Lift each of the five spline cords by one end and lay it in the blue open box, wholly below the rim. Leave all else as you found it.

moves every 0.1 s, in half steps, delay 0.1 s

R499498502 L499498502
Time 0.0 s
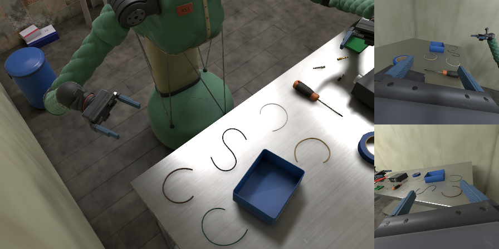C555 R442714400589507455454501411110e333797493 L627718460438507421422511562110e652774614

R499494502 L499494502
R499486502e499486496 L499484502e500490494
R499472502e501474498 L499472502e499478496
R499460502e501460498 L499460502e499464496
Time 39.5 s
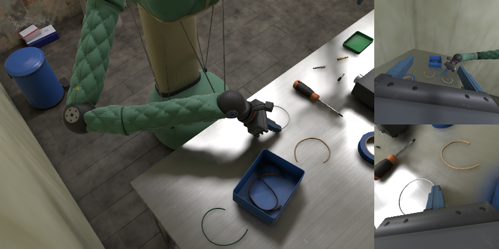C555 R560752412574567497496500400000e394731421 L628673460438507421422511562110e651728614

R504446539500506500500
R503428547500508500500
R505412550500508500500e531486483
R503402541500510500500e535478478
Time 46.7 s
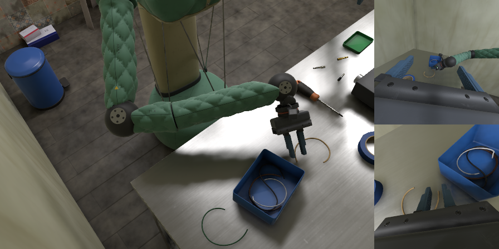C555 R570746382521565427404500472026e433722411 L628673460438507421422511562110e652728614

R499528504500506500500e516494497
R499530502e514492496
R499524502e511496499
R497512501e508500501
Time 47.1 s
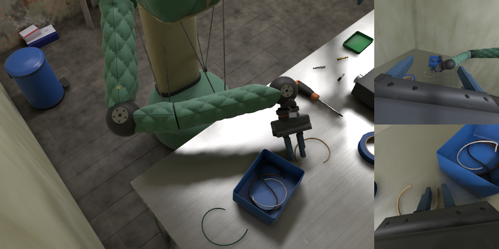C555 R570752382519565426403500475026e434721410 L628673460438507421422511562110e652728614

hold
hold
R497500501500500500474
hold
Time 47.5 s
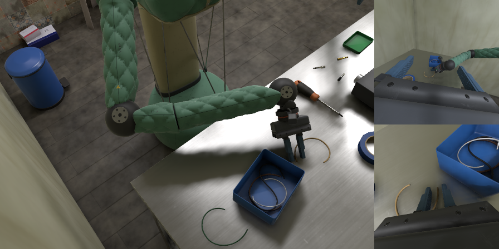C555 R570753383519565426403500475026e434720410 L628673460438507421422511562110e652728614

hold
hold
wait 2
R505490504e515480492
R514478509e525454481
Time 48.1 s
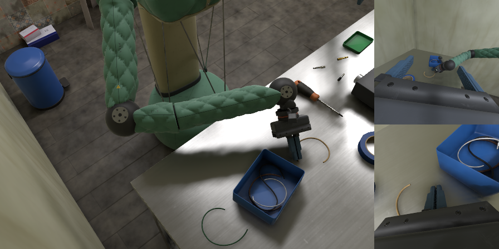C555 R570753383519565426403500475003e434721410 L628673460438507421422511562110e652728614

R526462517500498500500e538428473
R535448522502496501500e545436479
R540430526502496501500e549446487
R540418526500496500500e552428483
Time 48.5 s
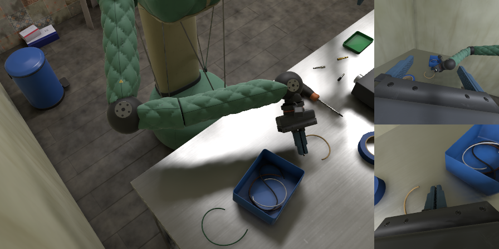C555 R577745386520565427404500473003e442706405 L628673460438507421422511562110e652728614

R534406519501494498500e544422483
R523400512501494498500e532436487
R506398500500494500500e509452490
R491398489500492500500e495454490
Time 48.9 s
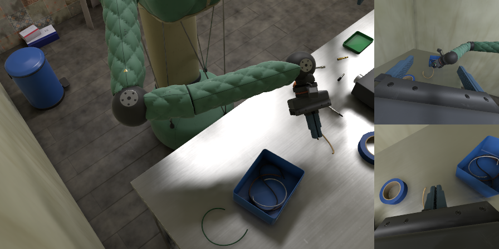C555 R583727390523565427405500470003e447692401 L628673460438507422422511562110e652728614

R473402474500492500500e470456488
R459414465500492500500e459458489
R449428452500490500500
R440444445500488500500
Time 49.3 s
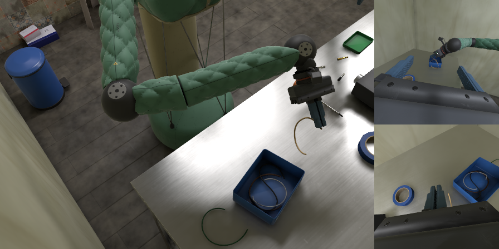C555 R578708384527565429407500464003e437682399 L628673460438507421422511562110e652728614

R431458435500488500500
R428470432501488498500
R426482431501488498500e415492503
R429490435498488499500
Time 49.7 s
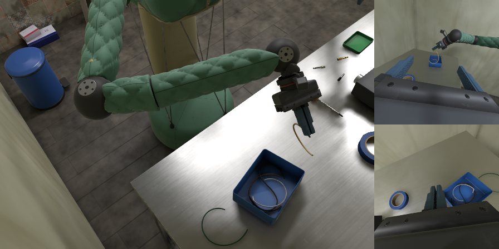C555 R564701370534565432410500456003e418679399 L628673460439507421422511562110e652728614

R435490441498488499500
R446494453500490500500
R461494466500494500500
R472498476500496500500
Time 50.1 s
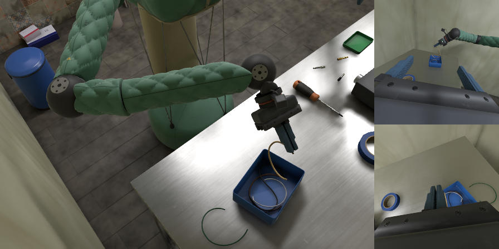C555 R552700359539565434414500449003e404678400 L628673460439507421422511562110e652728614

R485498487
hold
R497496501 L497496503
hold
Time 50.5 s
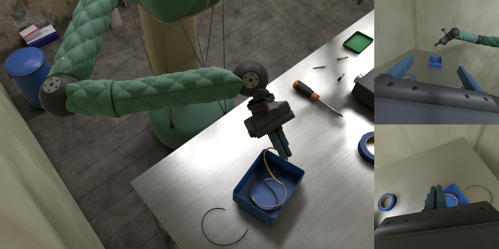C555 R550700356539565435414500448003e402678401 L628673460438507421422511562110e652728614

hold
hold
hold
R497498501
